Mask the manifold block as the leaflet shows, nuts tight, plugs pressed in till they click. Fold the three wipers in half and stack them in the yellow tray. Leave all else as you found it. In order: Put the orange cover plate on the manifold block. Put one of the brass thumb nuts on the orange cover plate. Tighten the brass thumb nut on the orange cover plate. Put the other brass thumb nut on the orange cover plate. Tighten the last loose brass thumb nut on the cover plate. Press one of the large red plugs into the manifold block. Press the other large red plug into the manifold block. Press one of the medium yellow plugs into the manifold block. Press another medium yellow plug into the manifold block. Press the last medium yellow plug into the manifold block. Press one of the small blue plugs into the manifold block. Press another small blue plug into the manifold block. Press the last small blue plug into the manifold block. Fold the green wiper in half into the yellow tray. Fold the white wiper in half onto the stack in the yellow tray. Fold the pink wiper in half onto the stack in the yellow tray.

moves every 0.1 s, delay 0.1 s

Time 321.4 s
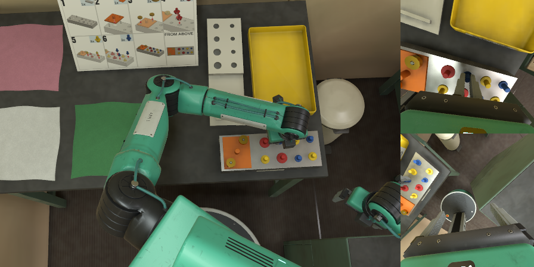C575 R607783272500600499582499443110e666738202 L567830332500600501599500517011e477782352

L499500500500500500500
hold
hold
hold
hold
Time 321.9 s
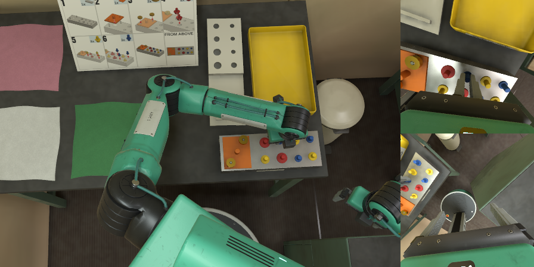C575 R607783272500600499582499443110e666738202 L567830332500600501599500516011e477782352

L499499500
hold
L499498500
hold
hold
L499497500500500500517
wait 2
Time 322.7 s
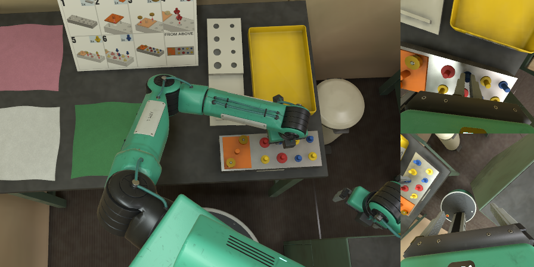C575 R607783272500600499582499443110e666738202 L567829333500600500599500516024e477782352

hold
hold
hold
L499496500500501500500
L499491500500503500500
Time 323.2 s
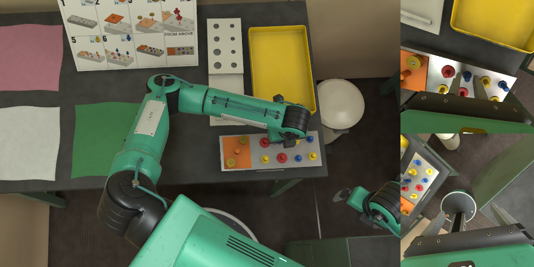C575 R607783272500600499582499443110e666738202 L567828333500600501599500516028e477781352

L499484499500506499500
L499479499500509499500
L498473499500511500500
L498470500500512500500
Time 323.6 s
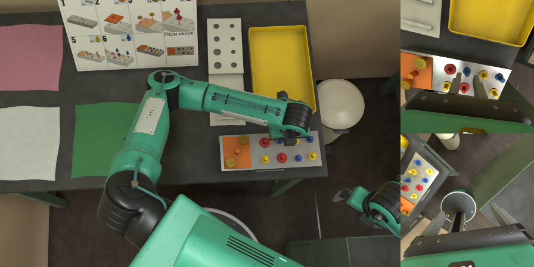C575 R607783272500600499582499443110e666738202 L567820332500600500600500503028e478778355

L499472500500512500500
L499475500500510500500e505485508
L499482499500507500500e504484508
L498489499500504500500e503486506
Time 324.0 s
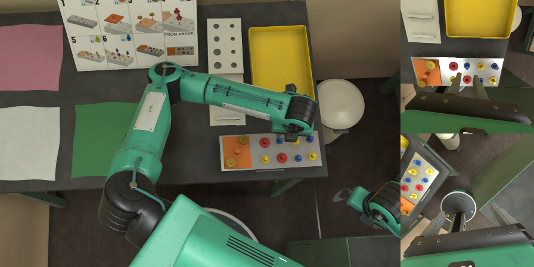C575 R607783272500600499582499443110e666738202 L567809332501600501599499488028e480771358

L498494500
hold
hold
hold
B500501505
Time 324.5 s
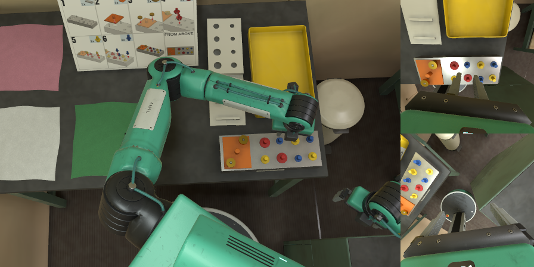C575 R607783272500600499582499443110e666738202 L567808332501600500599499487028e480769359

B501501514
B502502523
B503504532
B503505541
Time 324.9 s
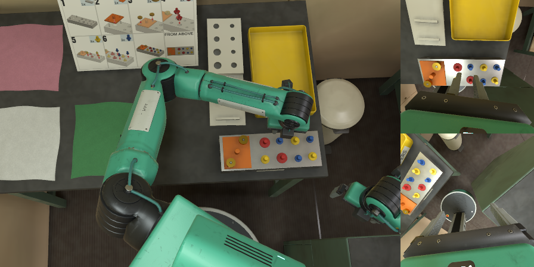C575 R604784278500600499585499447110e666738214 L561808336500600501600500492028e470769358

B504505550
B505506557
B505507564
B505508569
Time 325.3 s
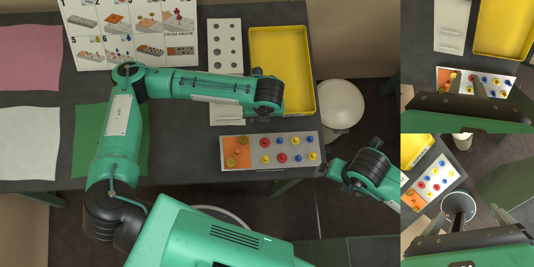C575 R593784296500600499592499462110e664738245 L541808347500600501600500508028e446769354

B505508574
B506509577
B506509579
B506509579
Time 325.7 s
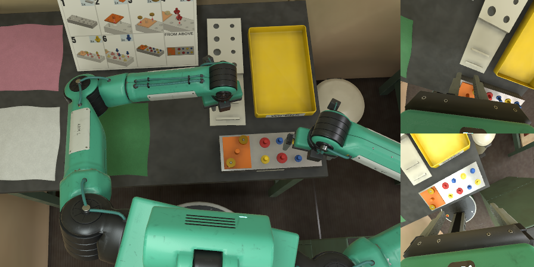C575 R571783318501600499599499484110e652738285 L509808355500600501595500531028e415769340

B506509579
B506509578
B506508575
B505508571
